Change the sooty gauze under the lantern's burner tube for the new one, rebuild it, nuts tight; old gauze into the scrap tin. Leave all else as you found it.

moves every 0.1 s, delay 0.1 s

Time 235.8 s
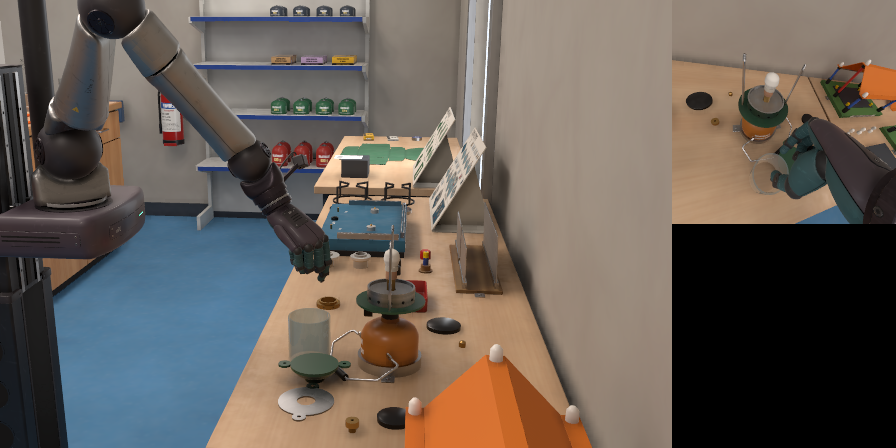C516 R484612577506597523578510438017t515525624i516569626m507544574r490540566l478539560e409494545

R498491503485486502500e502495508
R499493502488489502500e502496507
R499495501492492502500e502498505
R499497500495495501500e501499503
R499498500497498500500
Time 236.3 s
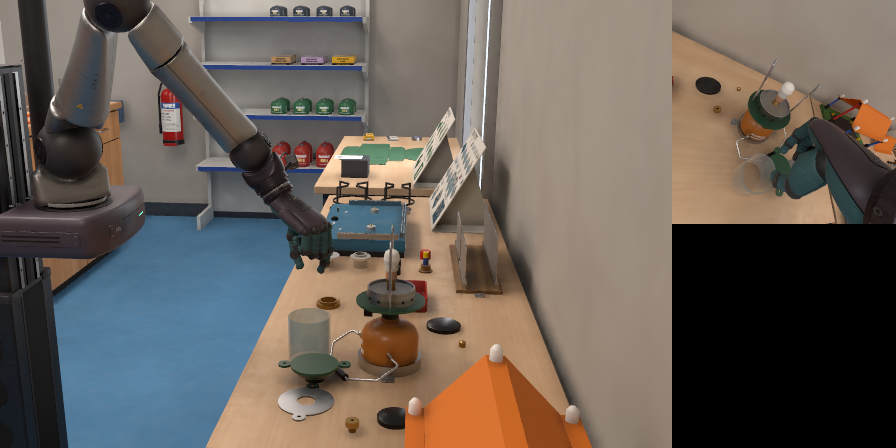C516 R483609577500600502589501454017t515525624i516569626m507544574r490540566l478539560e410492549

hold
hold
R499499500
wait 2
Rt500500501i500501500m500499501
Rt500494502i500509502m499500509
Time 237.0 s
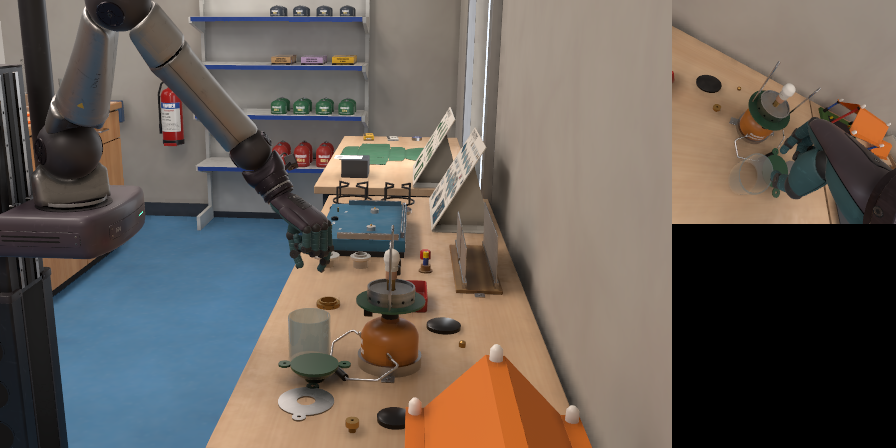C516 R483609577500600500590500456017t515525624i516569626m507544574r490540566l478539560e410492550

Rt500481502i500522501m498506527
Rt500471500i503528499m498533545
Rt500471497i507525497m498553539
Ri506516497m500547521
Ri505507498m503529503
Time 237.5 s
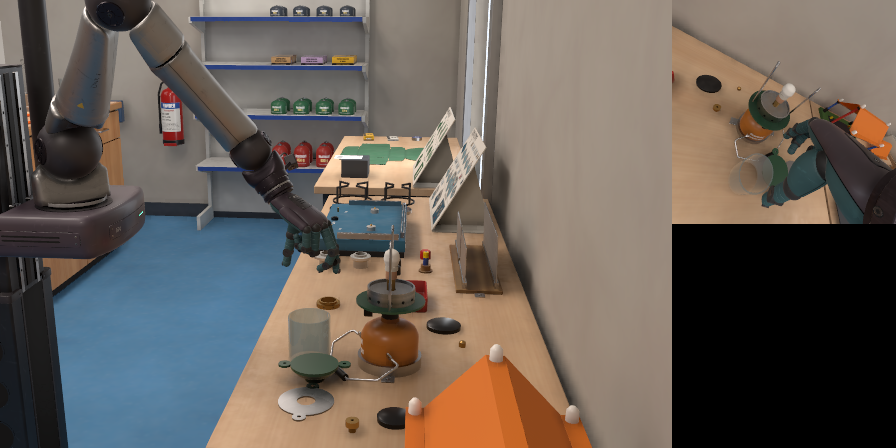C516 R483609577500600500590500456085t515493624i520602625m503585625r490540566l478539560e410492550

Rt500497499m503515499
Rm502508500
hold
Rm500501500
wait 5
R499508500
R498519499
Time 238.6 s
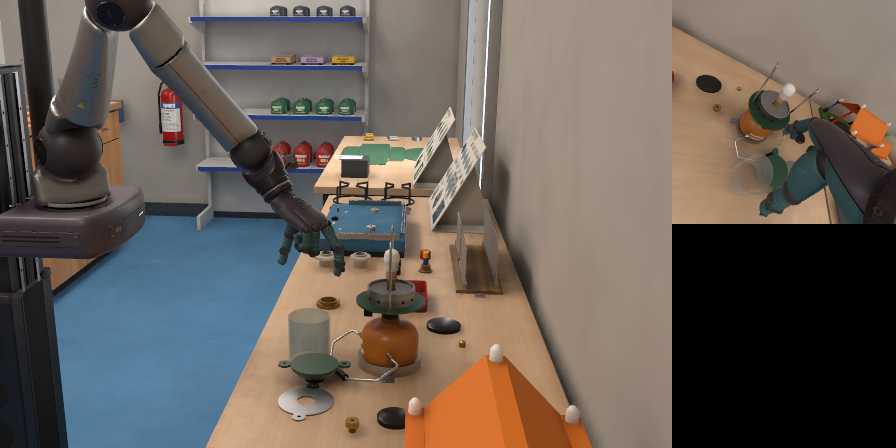C516 R483609577500600500590500456096t515488623i524606624m506607625r490540566l478539560e410492550

R498532499
R498541499e527534482
R498544499e528539481
R498542499e526539483
R498535499e520532487
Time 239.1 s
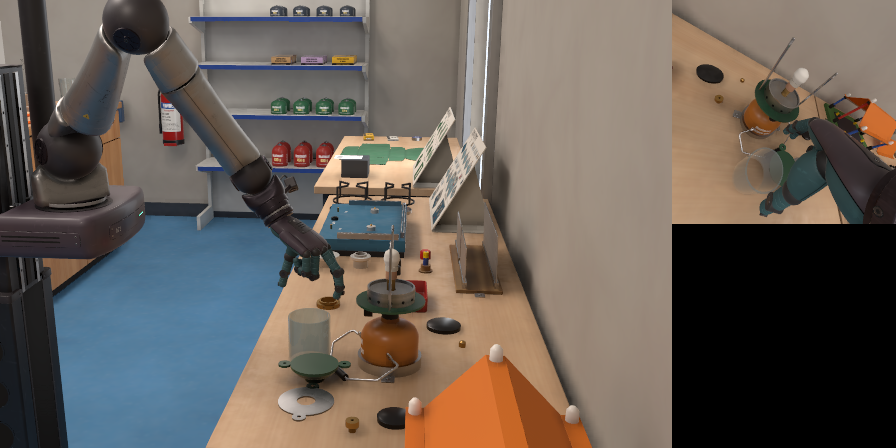C516 R483622577500600500590500456096t515488623i524606624m506607625r490540566l478539560e419502544

R498527500e516526491
R498522500500500500500
R499519501
R499518500
R499516500
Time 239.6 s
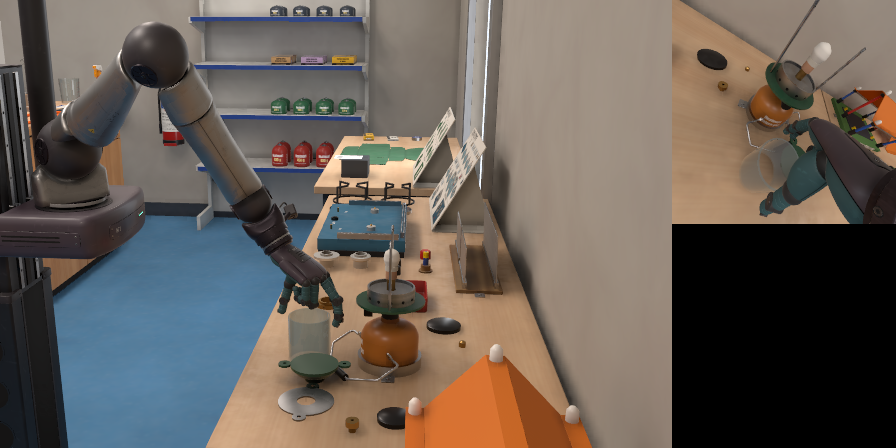C516 R483634577500600500590500456096t515488623i524606624m506607625r490540566l478539560e426514540

R499511500
hold
R499501500
hold
hold
hold
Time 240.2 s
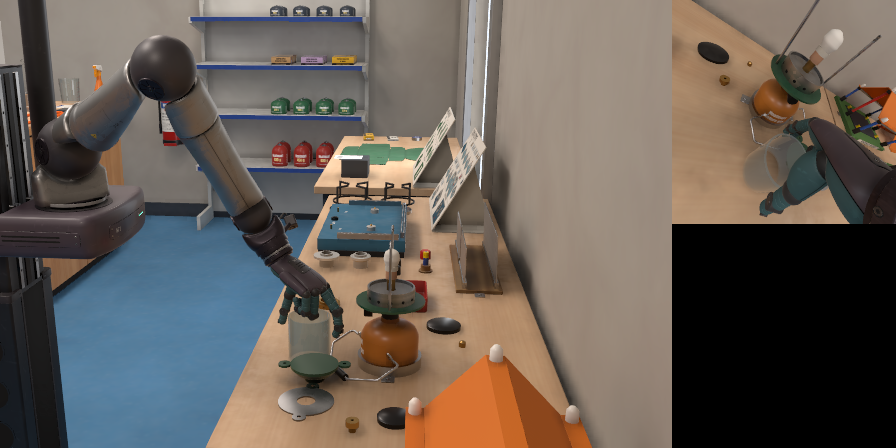C516 R483639577500600500590500456096t515488623i524606624m506607625r490540566l478539560e428518539

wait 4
Rt500506501i500496501m500496500
Rt500517501i500483501m500488500
Rt500516501i500484501m500487500
Rt500513500i500487500m500488500
Rt500503500i500498500m500493500
Rt501511500i499494500m500498500r500500499l501500499
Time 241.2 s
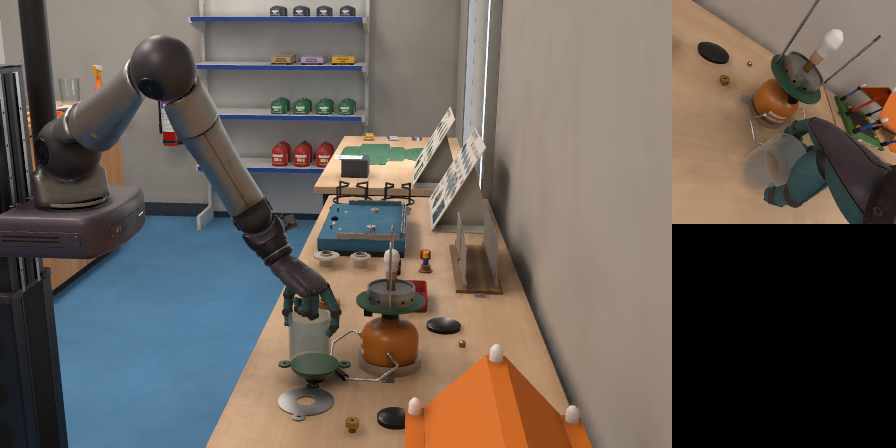C516 R483639577500600500590500456075t515502624i524591625m506592625r490540566l478539560e428518539

Rt501522500i499489501m500494500r500500497l501500497
Rt502531498i499485500m500490499
Rt502529498r500500497l501500497
R499497501t502529497i499483500m500488499r500500497
R499495502r500500497l500500498
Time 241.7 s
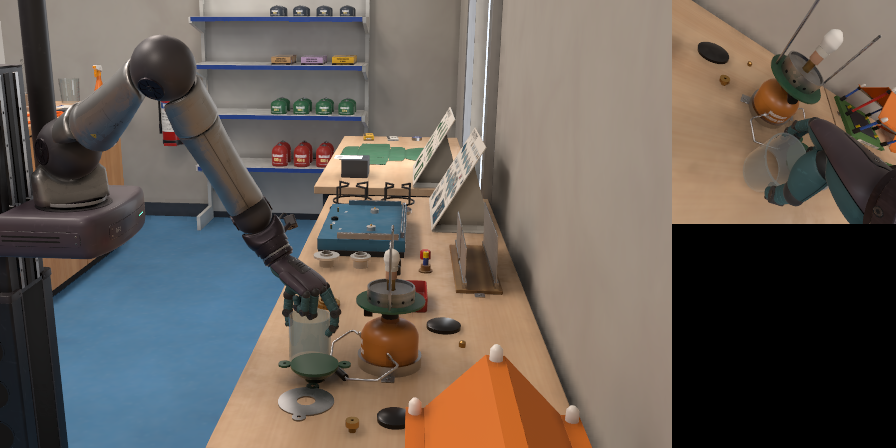C516 R483639577500600500590500456073t515504624i524591625m506592625r490540562l479539556e428518539

R499490503r500500497l500500498
R499486502
R499481502r500501497l500501498e491485503
R499477501
R499477501
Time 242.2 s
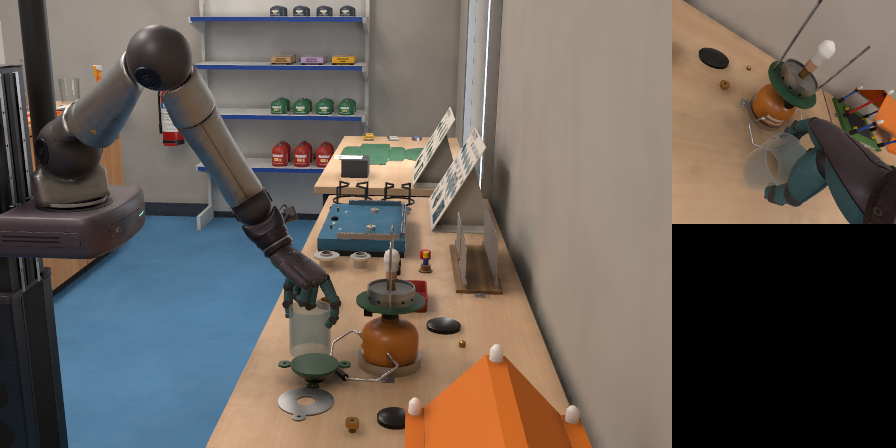C516 R483634577500600500590500456072t515504624i524591625m506592625r491540558l479540553e427514541

R499479501i498482500r499501499l500501499
R499486502
R499492501
R499497500r500501499l500501499
hold
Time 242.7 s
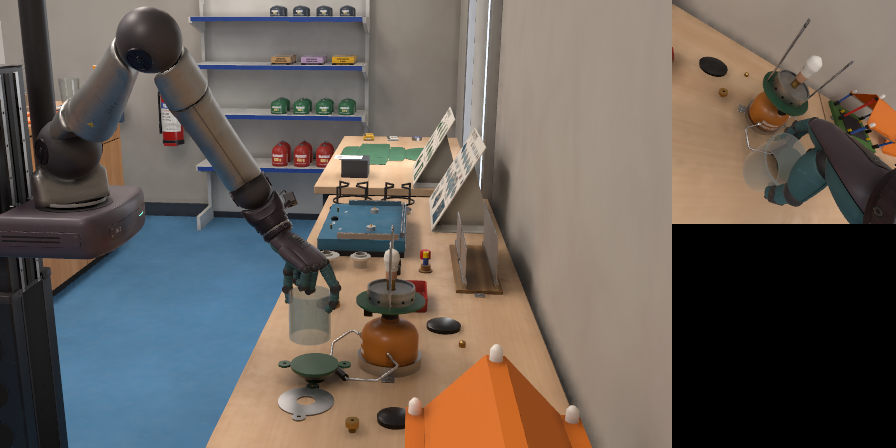C516 R483627578500600500590500456072t515504624i524592625m506592625r490541557l478541552e423507543

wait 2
R499491500500499500500
R499481499
R499466499500498500500e477471509
R499454498500497500500e467462513
R499444498500495500500
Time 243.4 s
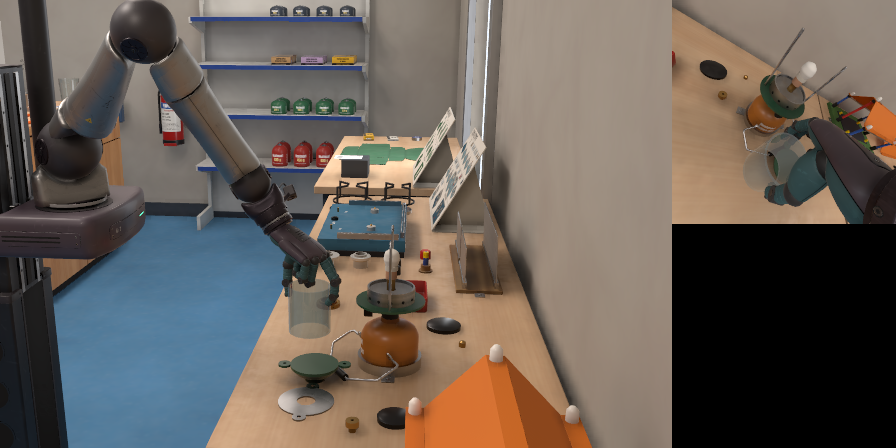C516 R482622578500600500590500457072t515504624i524592625m506592625r490542556l478542551e419502544

R499439498500495500500
R501437498500494500500
R505436499501494499500e452465525
R513437498501493499500e459477515
R520439497501492500500
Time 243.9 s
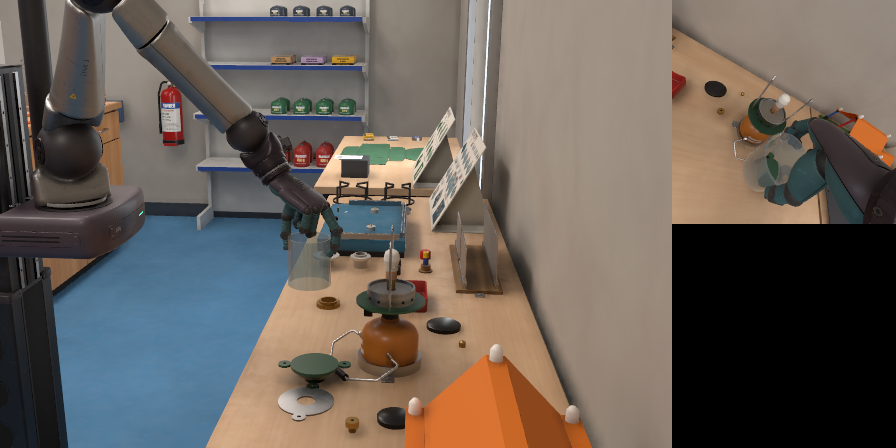C516 R483597577500600500593500464072t515504624i524592625m506592625r490542556l478542551e400484555

R527443496500491500500
R533448496500490500500
R540456495500489500500
R546465494500489500500
R551478494500490500500
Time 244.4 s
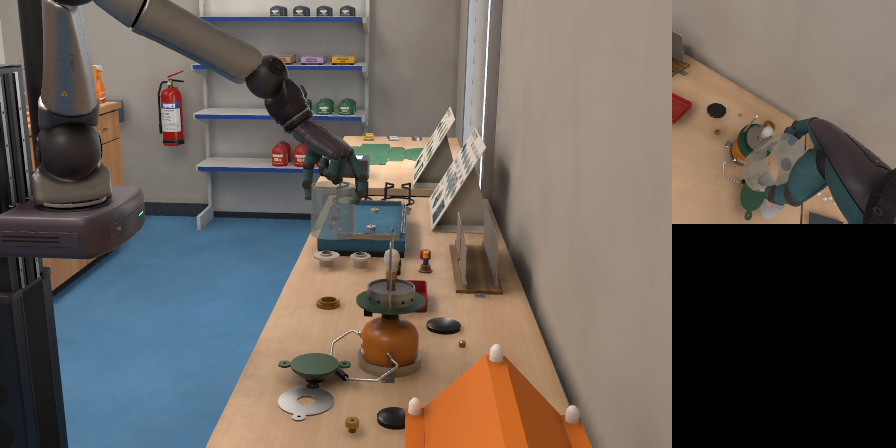C516 R495574575500600500597500476072t515504624i524591625m506592625r490542556l478542551e393483552

R553490494500492500500
R548502495500494500500
R539512496500495500500
R525523498
R513533499
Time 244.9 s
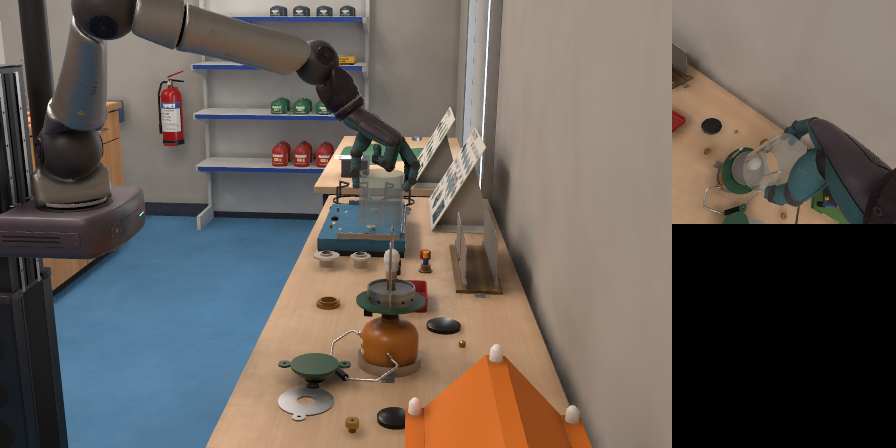C516 R517570573499600501599501488072t515504624i524592625m506592625r490542556l478542551e408496542

R504538500
R500538500
R499532500500500499500
R499527500
R499523500
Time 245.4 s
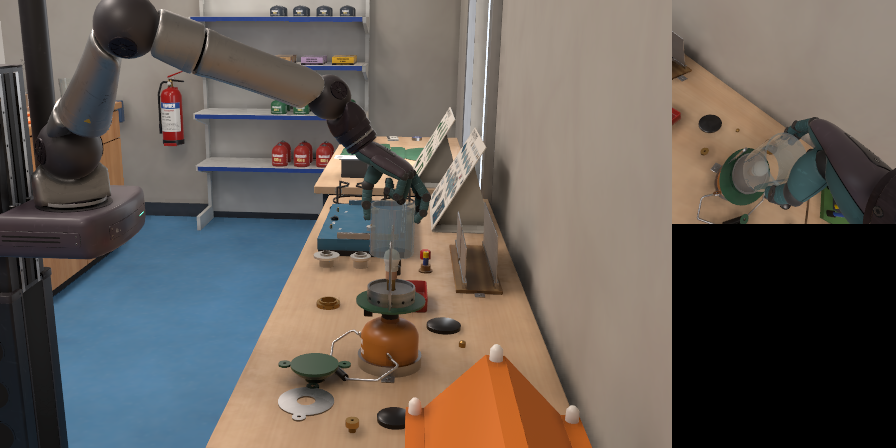C516 R520585572499600500599501489072t515504624i524592625m506592625r490542556l478542551e415502541

R499522500e508505503
R498521500
R498518500
R499511501
R499505500
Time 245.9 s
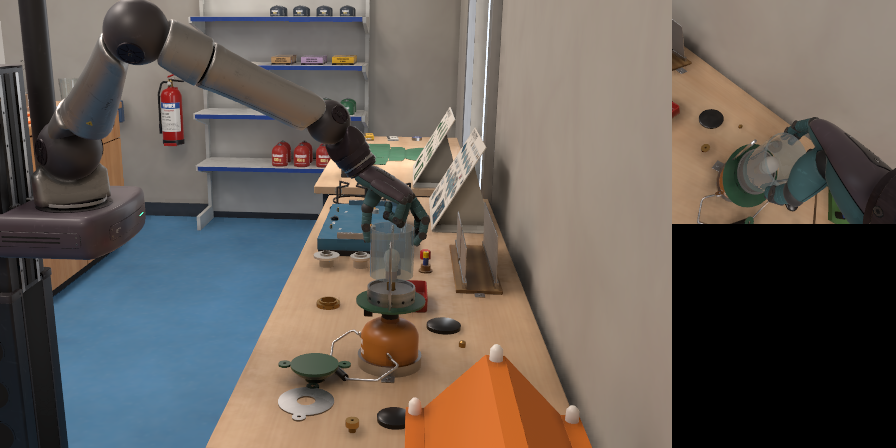C516 R520595572500600500599500489072t515504624i524592625m506592625r490542556l478542551e419504542

hold
hold
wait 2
R499500500
R499502500
R499504500
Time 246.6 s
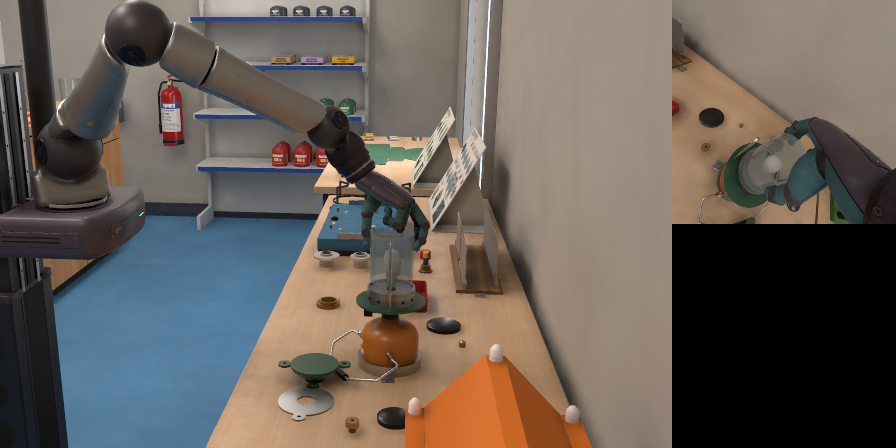C516 R520597572500600500599500489072t515504624i524592625m506592625r490542556l478542551e419505542

R499504500499500499500
R498504500499500497500
R497503500499500494500
R496502501499500492500
R494501501499500491500
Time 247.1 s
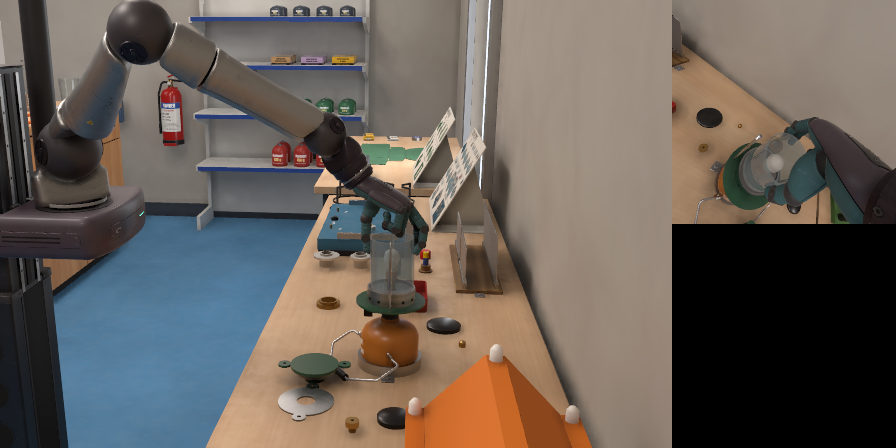C516 R520599572504600499599496489072t515504624i524592625m506592625r490542556l478542551e419504543

R493501502
R493501501
R494500501
R495500500500500501500
R498500500501500503500
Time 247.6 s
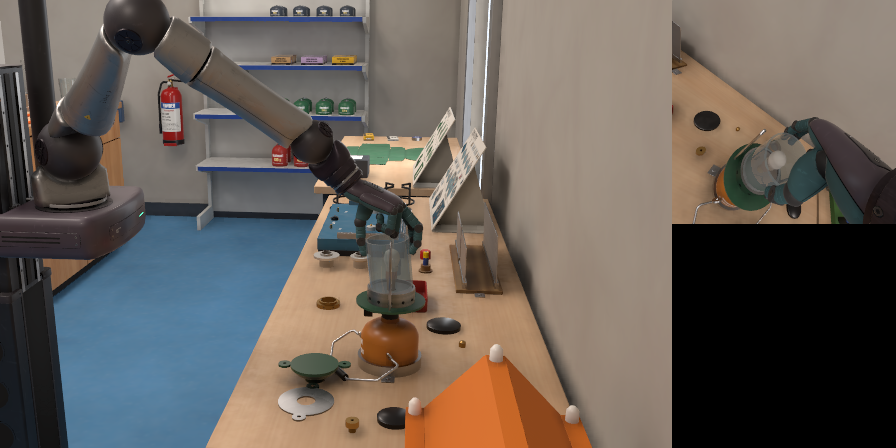C516 R518600573510599499599490489072t515504624i524591625m506592625r490542556l478542551e418501545

R501501500501500504500
R504502499501500505500
R505502500500500505500
R505502499500500505500
R504502500500500505500e508508498
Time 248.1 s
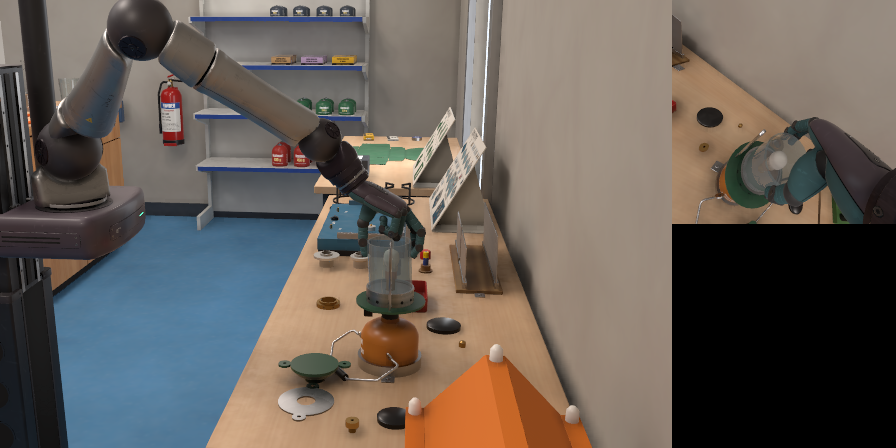C516 R519601572504600499599496489072t515504624i524591625m506592625r490542556l478542551e419503544

R502501500e506506499
R501499500e503502500
Re501501500
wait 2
R499499500500499500500t501515500i499491501m500494500r500501500
Rt500501500i500500501m500499500r500500499
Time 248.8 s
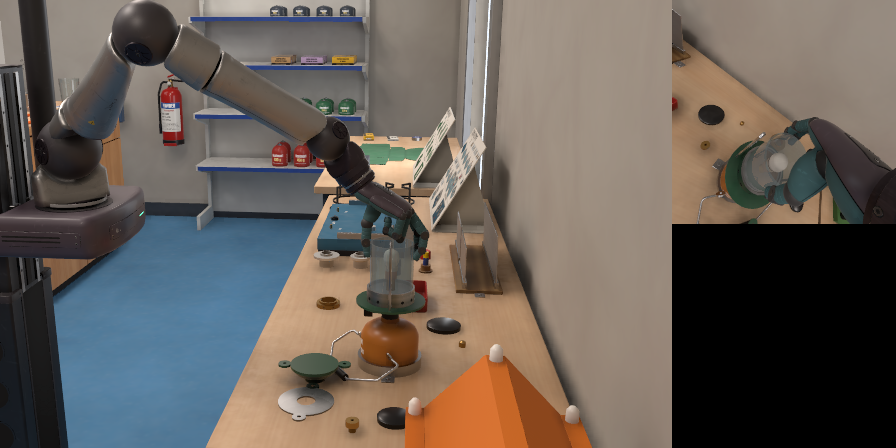C516 R520601572500600500599500489072t515504624i524591625m506592625r490542556l478542551e421505544

Rt500498500i500502500m500502500r500499500
Rt500496500i500504500m500504500r500499500
Rt500489500i500509500m500510500r500499502l500499501
R499499500t500486499i500509500m500512500r500499503l501497503
R499495500t500491499i500506499m500507500r500499507l500499504
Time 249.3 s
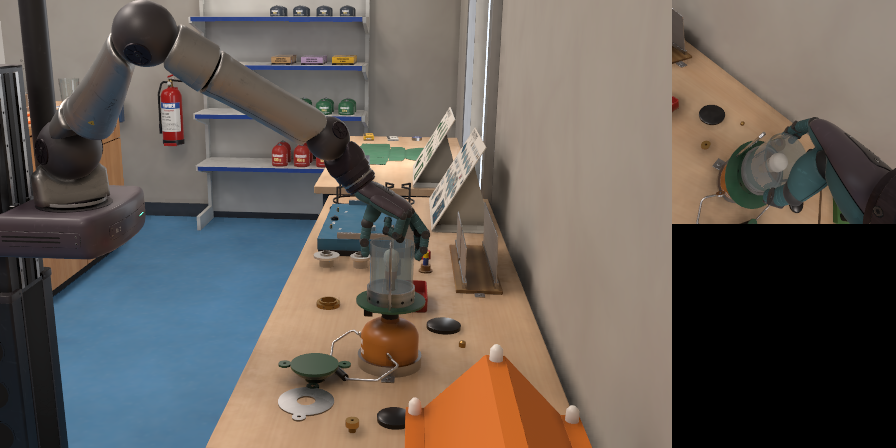C516 R520601572500600500599500490086t515498625i524598626m506598625r490541556l478542551e421505543

R499490500l500499503
R499483500m500499500
R499477500t500501500r500500502l500500502
R497469500r500500502
R493465501r500500502
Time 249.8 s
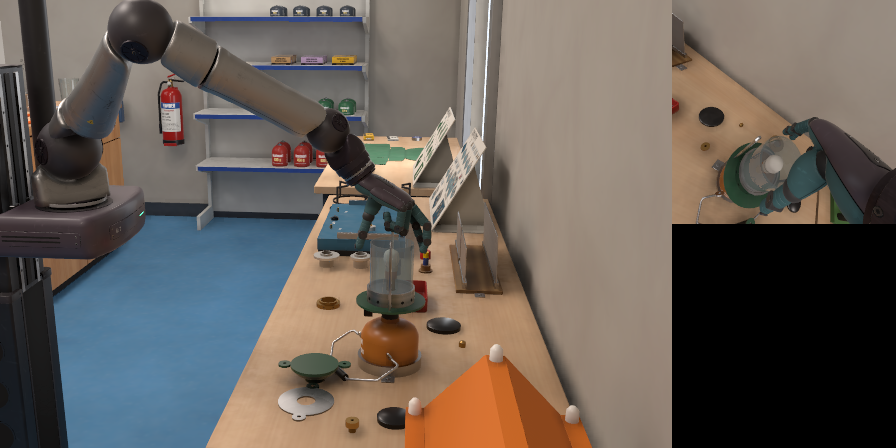C516 R520597572500600500599500490096t515489623i524604625m506604625r490540564l478540556e419503543

R484467502r500500502l501500502
R475473503
R473481503
R477487502l500500501
R486493502l500499501
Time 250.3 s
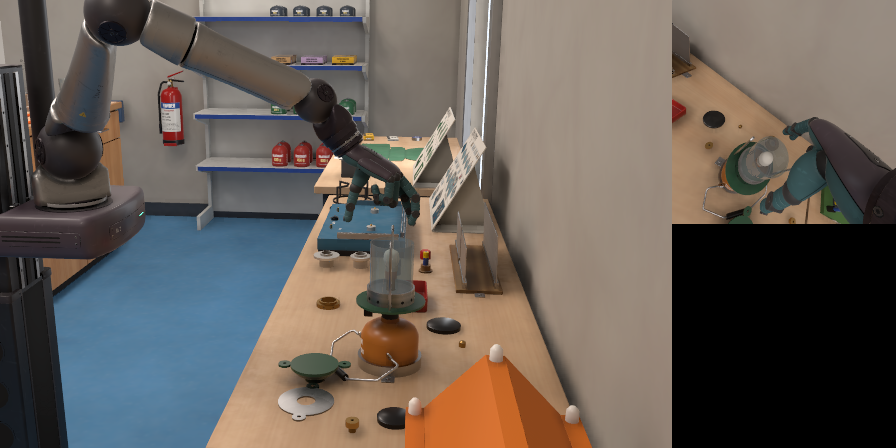C516 R514584573500600499599500490096t515490623i524604625m506604625r490540566l479540558e410496544

hold
R497499501501500500500
hold
hold
hold
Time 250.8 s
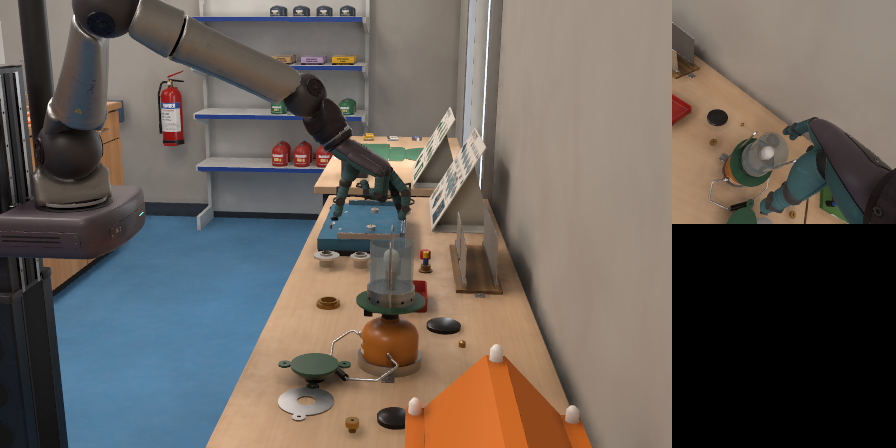C516 R510583573500600500599500490096t515489623i524604625m506604625r490540566l479539559e407494544

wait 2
Ri498500500m500493500
Rt500499500i495501500m498471494
R499499500i493501499m499449475
Rt500499500i493501499m500452459
Ri498502499m500473460
